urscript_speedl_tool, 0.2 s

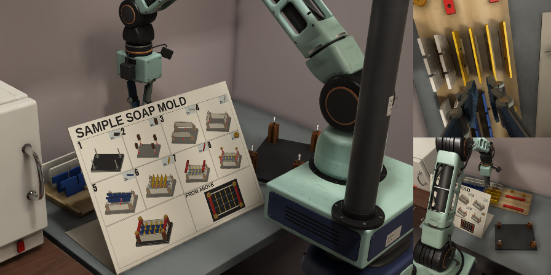R -145 668 1469, 0 100 0, 81 0 -59, 18. Base. Camera 796, 1 43 90, 100 -3 0

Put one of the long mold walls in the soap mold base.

speedl(in_tool([-0.234, -0.141, 0.001, 0.00, 0.01, 0.14]), a=5)
rq_move(223)
set_base([0.000, 0.000, 0.00])
